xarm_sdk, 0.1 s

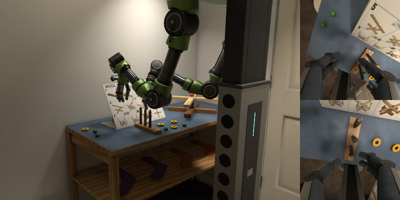R 435 105 959, 0 0 -100, 25 -97 0, 43, tips 0 -31 145, 12 30 146, -12 29 146. L 532 221 1005, -2 1 -100, 41 -91 -2, 44, tips 0 31 146, 12 -30 147, -12 -30 147. Base. Camera -796 1159 1351, 74 -64 -21, -65 -76 0
right.set_servo_cartesian([435.3, 104.8, 958.6, 180.0, 0.1, 14.6])
right.set_gripper_position(290)
right.move_thumb(0.0, -30.5, 145.2)
right.move_index(11.5, 29.7, 146.4)
right.move_middle(-11.5, 29.5, 146.4)
left.set_servo_cartesian([532.4, 221.4, 1005.1, -179.0, 0.6, 24.1])
left.set_gripper_position(295)
left.move_thumb(0.0, 31.1, 145.5)
left.move_index(11.5, -29.7, 146.7)
left.move_middle(-11.5, -29.9, 146.7)
base.move(0.0, 0.0, 0.0)

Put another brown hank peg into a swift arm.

right.set_servo_cartesian([435.0, 104.1, 936.9, 180.0, 0.2, 14.6])
right.set_gripper_position(233)
right.move_thumb(0.0, -26.5, 145.2)
right.move_index(11.5, 24.7, 146.4)
right.move_middle(-11.5, 24.5, 146.4)
left.set_servo_cartesian([532.4, 221.3, 1005.0, -179.1, 0.6, 24.1])
left.set_gripper_position(297)
left.move_thumb(0.0, 31.0, 145.4)
left.move_index(11.5, -30.6, 146.8)
left.move_middle(-11.5, -30.0, 146.7)
